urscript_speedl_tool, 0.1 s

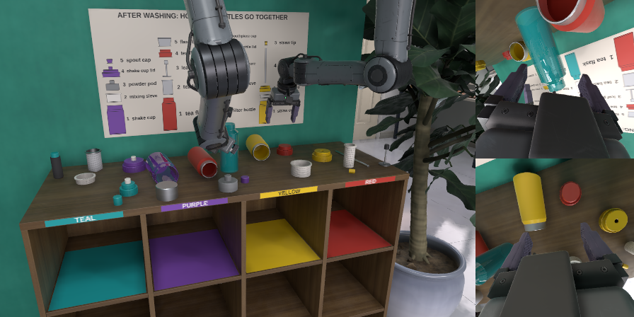R 161 283 1322, -8 92 37, 98 1 19, 89. L -55 321 1150, 5 33 94, -84 -50 22, 94. Base. Camera 1354, 0 32 95, 100 0 0

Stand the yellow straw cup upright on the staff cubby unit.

speedl(in_tool([0.019, -0.150, 0.172, -0.07, -0.55, 0.11]), a=5) # right
rq_move(14) # right
speedl(in_tool([0.046, 0.166, -0.030, 0.16, 0.70, 1.71]), a=5) # left
rq_move(27) # left
set_base([0.000, 0.000, 0.00])
